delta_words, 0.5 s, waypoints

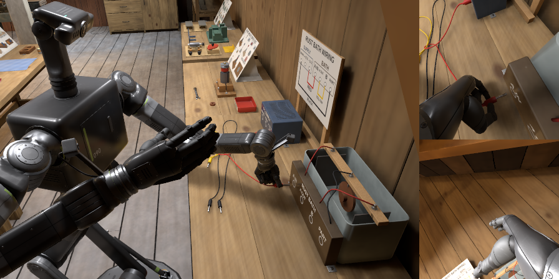R -57 317 528, 49 -9 87, 77 -43 -48, 96, tips 15 -12 123, 21 106 124, 4 106 125, -13 107 122, -28 104 102. L 227 795 879, 36 83 -43, 14 -50 -86, 2, tips 19 -34 106, 18 -57 108, 7 -45 62, -10 -43 55, -22 -42 50. Base. Camera 840, -2 55 84, 100 3 0

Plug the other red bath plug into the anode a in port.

R tipaway 0 L right 14 away 2 ccw 1 tipleft 2 close 2t501492497i502509495m500500500r500500500l500500500 B500500500
